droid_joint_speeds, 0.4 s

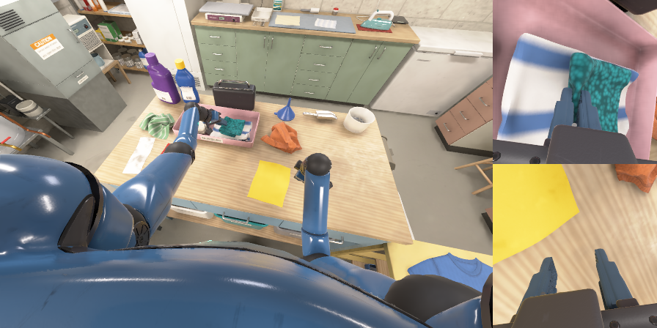R joints -12 4 123 -5 -105 -58, 498 -149 92, 39 0 -92, 85 -38 36, 48. L joints 18 48 36 40 -68 -20, 766 295 46, 48 -47 -74, -1 -85 53, 9. Torso joints 729. Base. Camera 98 14 740, 52 11 -85, 21 -98 0

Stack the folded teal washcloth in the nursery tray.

[0.00, 0.00, 0.00, 0.00, 0.00, 0.00, 0.49, 0.09, 0.00, -0.12, 0.40, 0.00, -0.10, 0.94, 0.000, 0.000, 0.000, 0.000]
